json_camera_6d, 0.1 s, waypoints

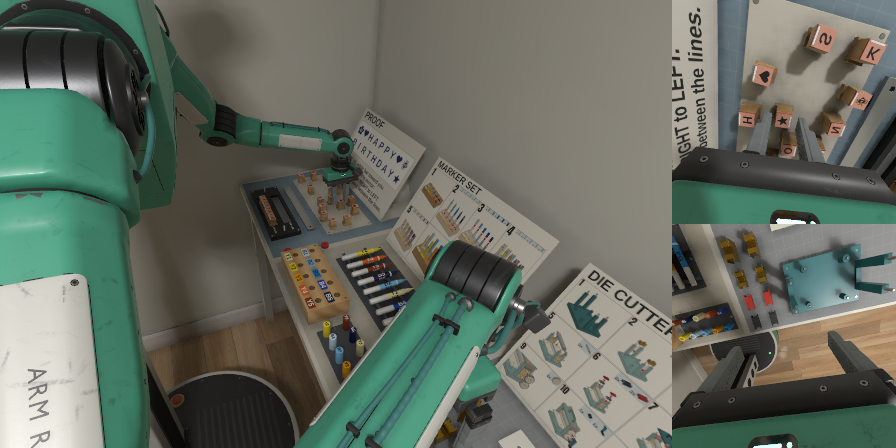R 132 227 493, -1 81 59, 34 56 -76, 110. L 13 -87 1308, -1 81 59, -91 24 -35, 32. Base. Camera 740, 1 -81 -59
{"right": {"position": [0.132, 0.227, 0.493], "rotation": [0.940, -0.193, 0.281, 0.341, 0.560, -0.755], "gripper": 0.110}, "left": {"position": [0.013, -0.087, 1.308], "rotation": [0.425, 0.536, -0.729, -0.905, 0.239, -0.352], "gripper": 0.032}, "base": [0.000, 0.000, 0.000]}

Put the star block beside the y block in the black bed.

{"right": {"position": [0.132, 0.227, 0.494], "rotation": [0.940, -0.194, 0.280, 0.341, 0.560, -0.756], "gripper": 0.110}, "left": {"position": [0.014, -0.081, 1.315], "rotation": [0.425, 0.537, -0.728, -0.905, 0.240, -0.351], "gripper": 0.032}, "base": [0.000, 0.000, 0.000]}
